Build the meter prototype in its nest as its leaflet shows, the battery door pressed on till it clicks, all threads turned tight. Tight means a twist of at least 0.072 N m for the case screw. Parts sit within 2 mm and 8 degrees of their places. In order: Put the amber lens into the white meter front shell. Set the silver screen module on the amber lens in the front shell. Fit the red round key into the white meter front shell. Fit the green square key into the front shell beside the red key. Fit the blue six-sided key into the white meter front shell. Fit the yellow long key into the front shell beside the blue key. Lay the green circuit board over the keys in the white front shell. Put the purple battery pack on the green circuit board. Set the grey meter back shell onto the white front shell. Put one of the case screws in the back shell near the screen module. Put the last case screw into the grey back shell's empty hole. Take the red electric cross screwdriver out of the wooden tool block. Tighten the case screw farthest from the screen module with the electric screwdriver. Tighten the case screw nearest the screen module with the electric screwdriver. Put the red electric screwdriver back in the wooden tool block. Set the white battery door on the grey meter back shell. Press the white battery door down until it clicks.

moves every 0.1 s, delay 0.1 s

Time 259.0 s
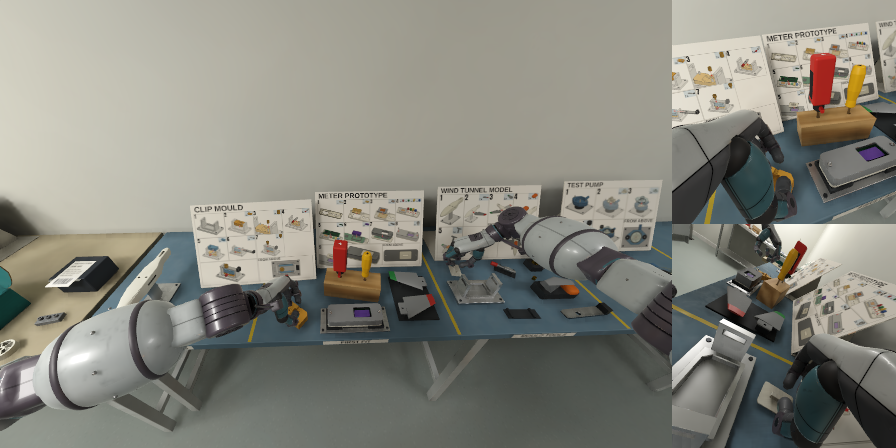C538 R618668401492600502401492515006t524540633i526577636m508554593e642585295 L472651343543590501503500400012t524465633i526419636m509446593e348601259

R500508500
hold
hold
Rt500503500i500498500
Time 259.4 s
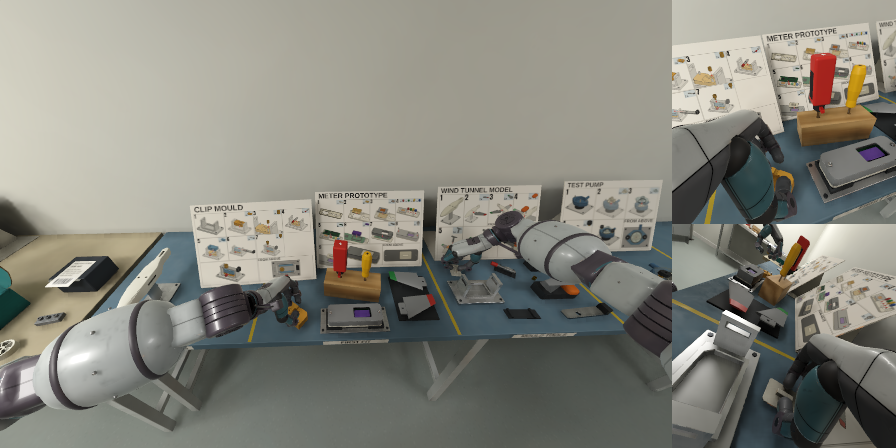C538 R618672401492600501402492515005t524540633i526577636m508554593e641587295 L472651343543590501503500400012t524465633i526419636m509446593e348601259

Rt500506500i501495500
Ri501495500
Rt500504500i501495500
Rt500503500i501495500
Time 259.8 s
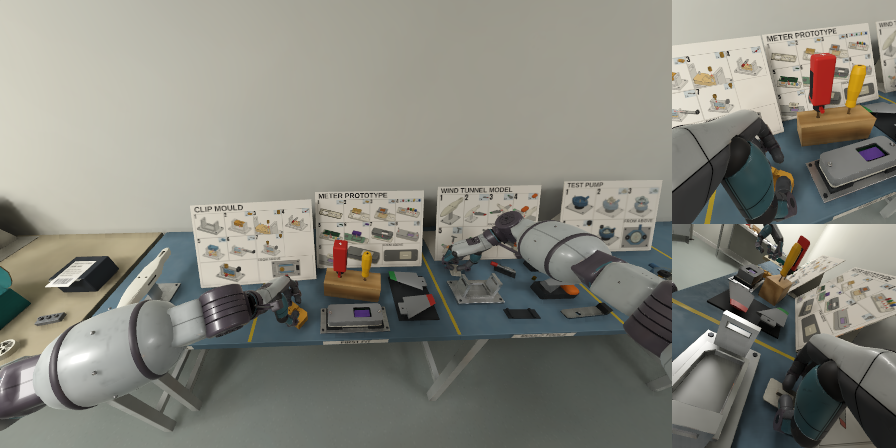C538 R618672401492600501401492515000t524545633i527572636m508554593e641587296 L472651343543590501503500400012t524465633i526419636m509446593e348601259

Rt500498500i500499500
Rt500500499i500498499m500500499
Rt500503497i500497497m500500496
Rt501505497i501496497
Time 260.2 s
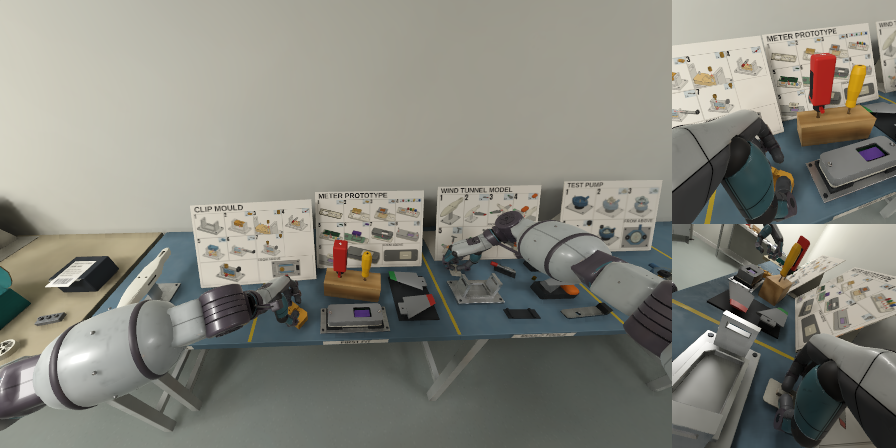C538 R618672401492600501401492515000t524544633i527570636m508554593e641587296 L472651343543590501503500400012t524465633i526419636m509446593e348601259

Rm500500496
Rt501505499i501496499m500500496
Rm500500496
Rm500500496
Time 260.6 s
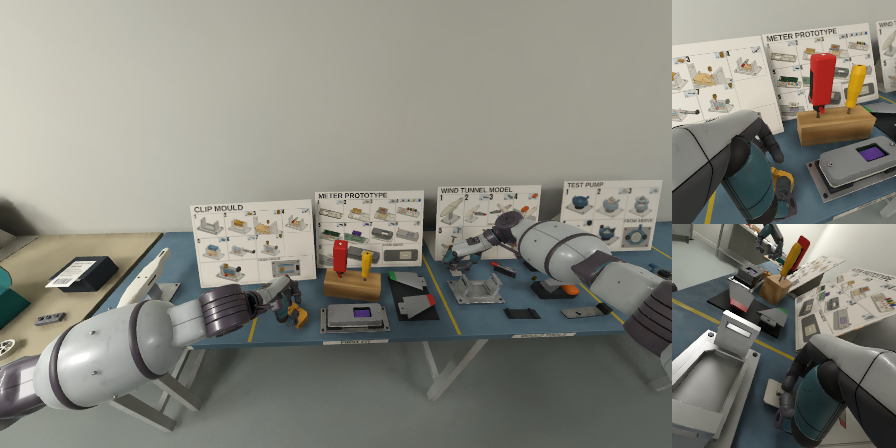C538 R618672401492600501401492515000t524546633i528569635m508554587e641587296 L472651343543590501503500400012t524465633i526419636m509446593e348601259

R500498500i500495498m500500496
R500485500e507489497
R497470500500502500500t501505498m500500496e513482492
R487460498500507500500
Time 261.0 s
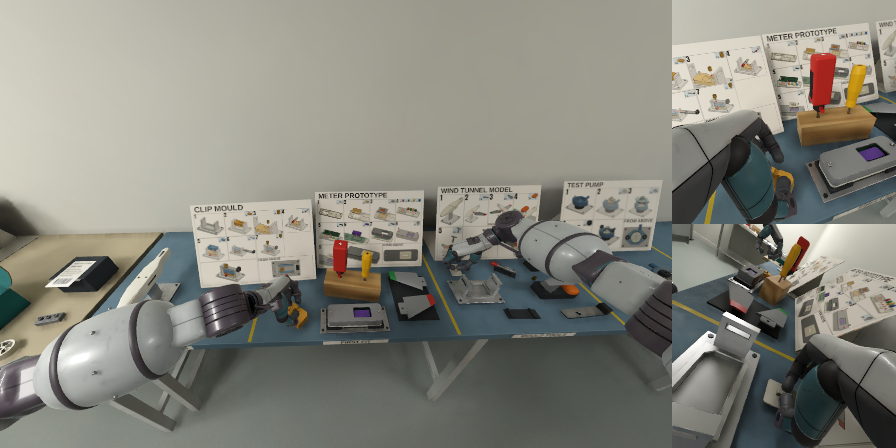C538 R617670400492600501401492515000t524546633i527569636m509554583e642585295 L472651342543590501503500400012t524465633i526419636m509446593e348601259

R474463494500511500500
R464470490500515500500m500501498
R460476488501518501500
R458483483501520501500e523484470
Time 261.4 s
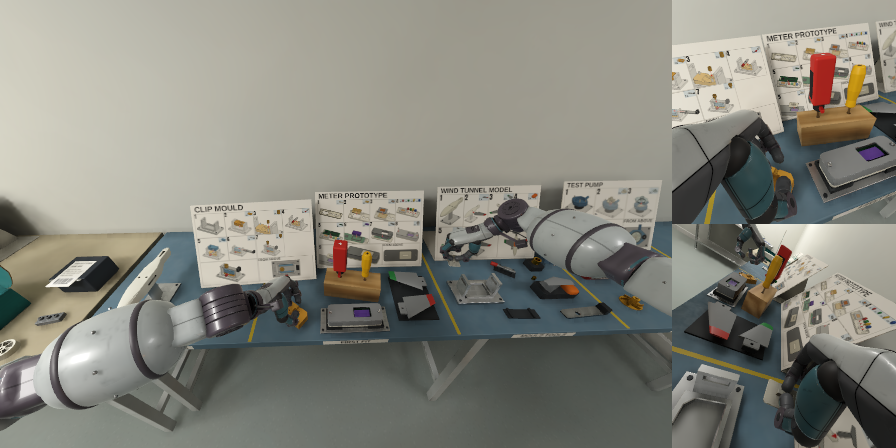C538 R607654399493600502406493532000t524546633i527569636m509555579e653577284 L472651343543590501503500400012t524465633i526419636m509446593e348601259

R459488477501520501500e521482471
R460492470501519501500
R462495465501519502500
R464499462500519502500
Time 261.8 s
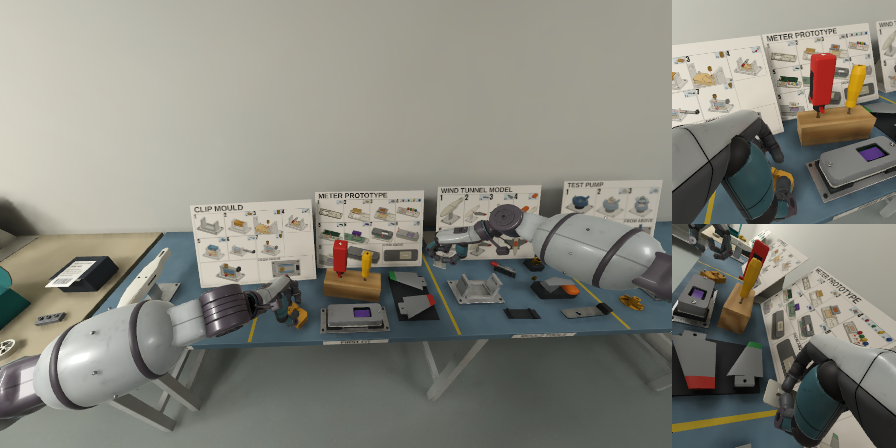C538 R592649391494600504416493554000t524546633i527569636m509555578e659571275 L472651343543590501503500400012t524465633i526419636m509446593e348601259

R465499464500518502500
R465498466501516501500
R465499467500516501500e505507484
R465500468500517501500e502516486
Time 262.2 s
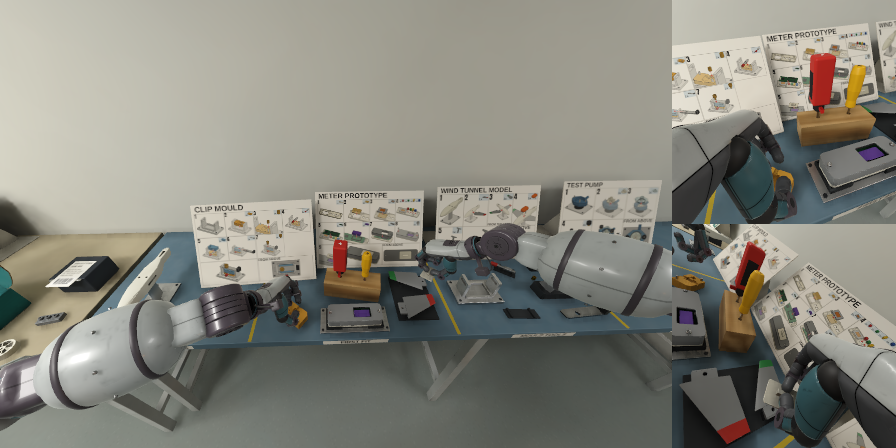C538 R576649375495600507434492575000t524546633i527569636m509555578e664568265 L472651343543590501503500400012t524465633i526419636m509446593e348601259

R463500470500518501500
R461499473501518501500
R458501475500519500500
R456503477500519500500
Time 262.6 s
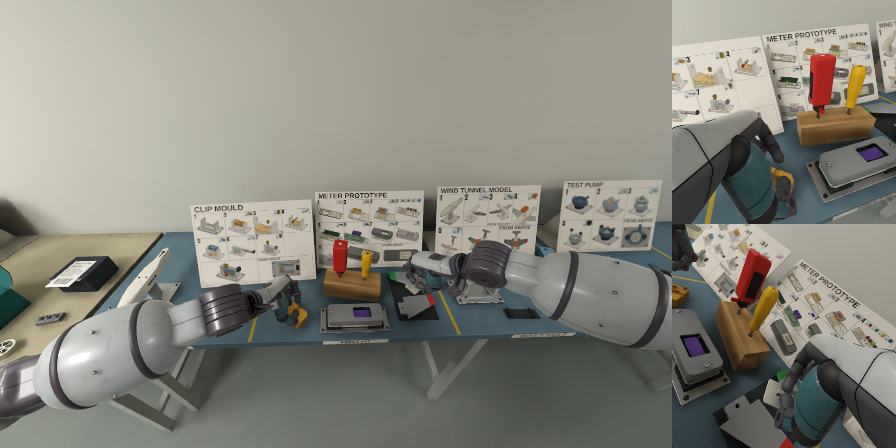C538 R563649364495600508453491588000t524546633i527569636m509555578e663573263 L472651343543590501503500400012t524465633i526419636m509446593e348601259

R454502481501520500500
R453503484501520500500
R452503486500520500500e462547536
R451504488500519499500e455548540
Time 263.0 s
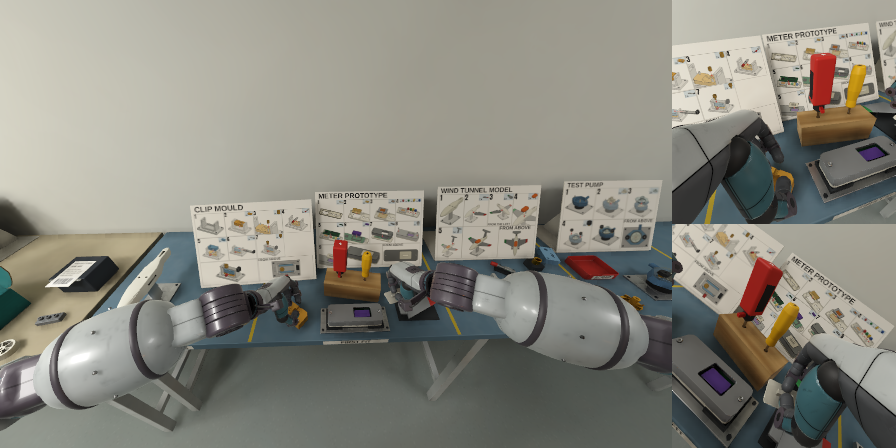C538 R542650355497599510482490598000t524546633i527569636m509555578e651593275 L472651343543590501503500400012t524465633i526419636m509446593e348601259

R451506489500519499500e447550540
R456510490500517499500e447546533
R470519493499511499500e461534519
R485521496500506499500e477521507
